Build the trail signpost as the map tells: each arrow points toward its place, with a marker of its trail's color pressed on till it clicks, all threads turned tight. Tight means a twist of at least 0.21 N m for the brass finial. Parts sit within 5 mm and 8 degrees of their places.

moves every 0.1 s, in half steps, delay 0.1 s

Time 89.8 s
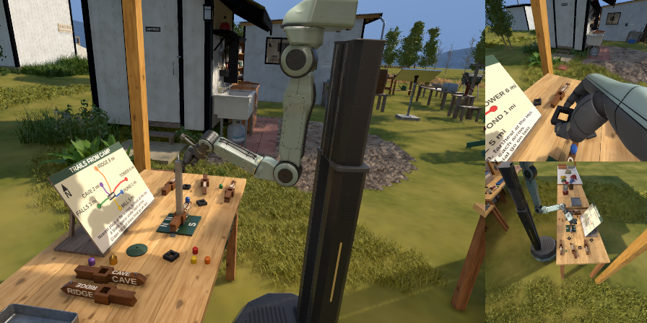C519 R434624584443582504502496600024t520525648i520583650m508554576r487552568e549603523

R540422455
R538422453500502500500
R536422449500504500500
R532428445498506498500
R524440443498506498500
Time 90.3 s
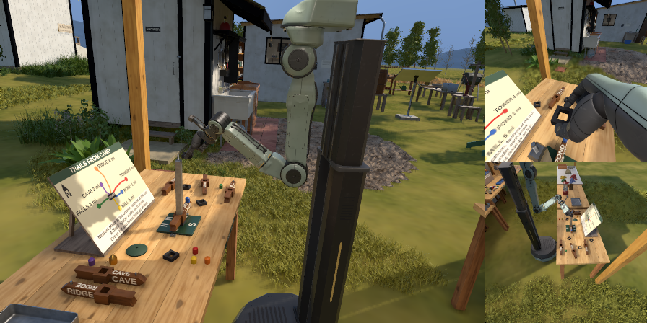C519 R446602571442581506504496600024t520525648i520583650m508554576r487552568e554602523

R514456444500506500500
R506472448500508500500
R500484456498508500500
R493494468
R493500480500502498500
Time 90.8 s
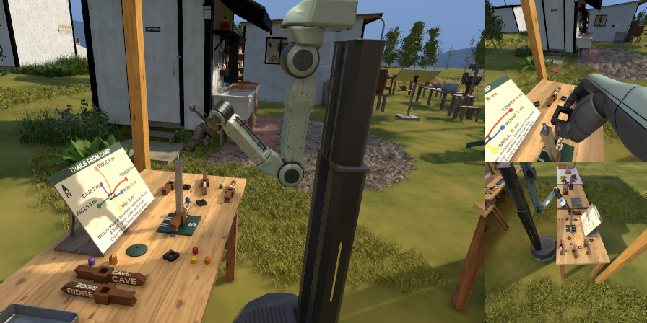C519 R450591557443582510511496599024t520525648i520583650m508554576r487552568e548603524

R496502492500502498500t501507499i501493499
Rt501504500i500496500
Ri500496499m500500502r500499502
Rm500499503r500499503
Rm500499503
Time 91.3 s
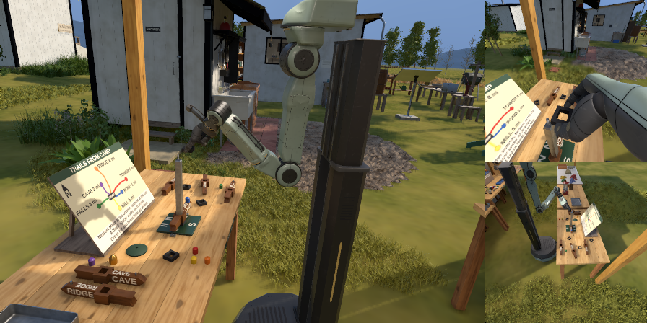C519 R449591554444582510513496599025t520524649i520584650m508554577r487551568e546603524

hold
hold
R482502499498500500500
R462506501496498500500
R452512500496498498500
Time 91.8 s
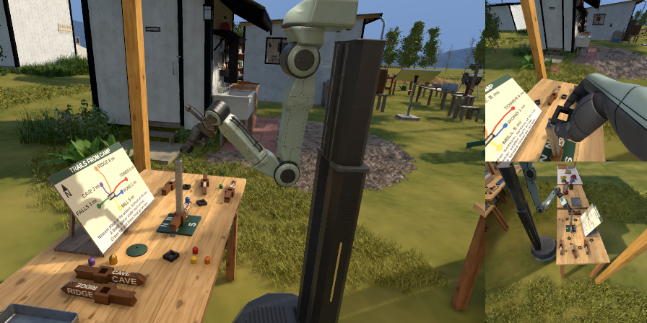C519 R446591554443582509513497599025t521524649i520584650m508553579r487551571e545603523

R454520500496498498500
R472532499496498500500m500500501r500499501
R492538500t501506499i501494499
R502536500t501507499i501493499m500501500r500500499
R502530500i501494499m500501499
